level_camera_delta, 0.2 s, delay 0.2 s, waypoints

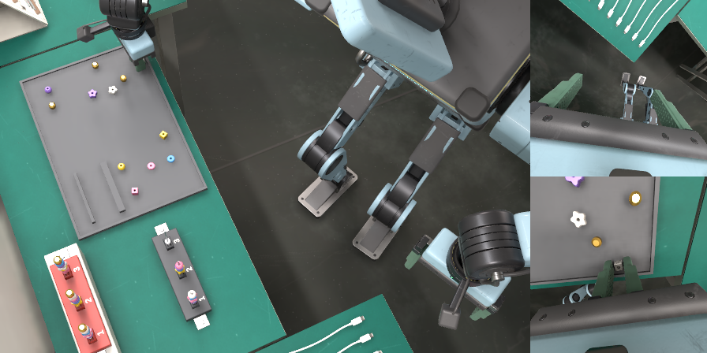R -211 1280 798, 0 100 0, -52 0 86, 18. L 314 1044 268, 0 100 0, -77 0 64, 110. Base. Camera 2099, 4 92 39, 100 -4 0

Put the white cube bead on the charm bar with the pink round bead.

R500500500500499500494 L500500500 B500500500
